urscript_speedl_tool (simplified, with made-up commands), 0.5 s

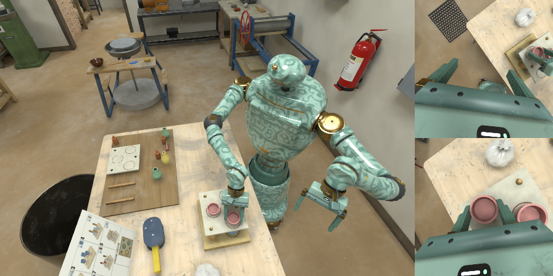R 89 918 407, -6 87 -49, -99 1 14, 56. L 352 747 332, -23 94 -26, -78 -2 62, 110. Base. Camera 1828, -2 72 70, 100 3 0

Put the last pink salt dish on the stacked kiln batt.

right: speedl(in_tool([-0.012, 0.000, 0.021, 0.00, 0.00, 0.00]), a=5)
right: rq_move(138)
left: speedl(in_tool([0.000, 0.000, 0.000, 0.00, 0.00, 0.00]), a=5)
left: rq_move(0)
set_base([0.000, 0.000, 0.000])
